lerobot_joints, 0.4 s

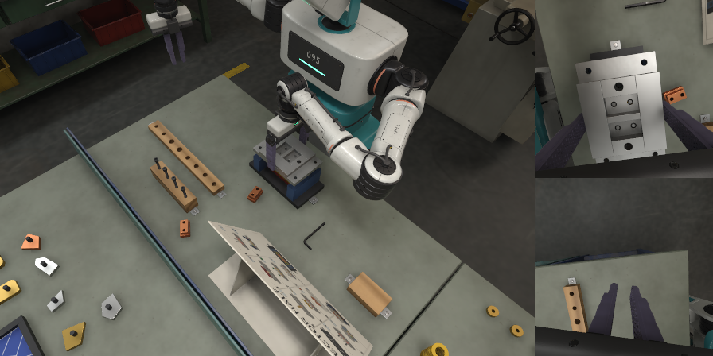R joints 97 90 -75 115 100 -110 -48, 331 -441 194, 1 0 -100, -97 26 -1, 22. L joints 91 27 -82 127 96 -96 10, 300 70 119, 0 1 -100, 100 0 0, 120. Torso joints 363. Base. Camera 820 542 983, -39 -42 -82, -74 67 1
{"right_j1.pos": 97.4, "right_j2.pos": 89.7, "right_j3.pos": -74.9, "right_j4.pos": 114.9, "right_j5.pos": 99.9, "right_j6.pos": -109.8, "right_j7.pos": -48.1, "right_grip.pos": 17, "left_j1.pos": 91.0, "left_j2.pos": 27.3, "left_j3.pos": -82.3, "left_j4.pos": 127.4, "left_j5.pos": 95.7, "left_j6.pos": -96.2, "left_j7.pos": 10.5, "left_grip.pos": 94, "t1.pos": 363.0, "forward.pos": 0.0, "left.pos": 0.0, "turn_left.pos": 0.0}

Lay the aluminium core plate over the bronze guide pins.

{"right_j1.pos": 97.4, "right_j2.pos": 89.9, "right_j3.pos": -74.9, "right_j4.pos": 115.0, "right_j5.pos": 99.9, "right_j6.pos": -109.7, "right_j7.pos": -48.2, "right_grip.pos": 17, "left_j1.pos": 90.1, "left_j2.pos": 27.4, "left_j3.pos": -83.1, "left_j4.pos": 127.7, "left_j5.pos": 94.4, "left_j6.pos": -95.7, "left_j7.pos": 10.5, "left_grip.pos": 86, "t1.pos": 363.4, "forward.pos": 0.0, "left.pos": 0.0, "turn_left.pos": 0.0}
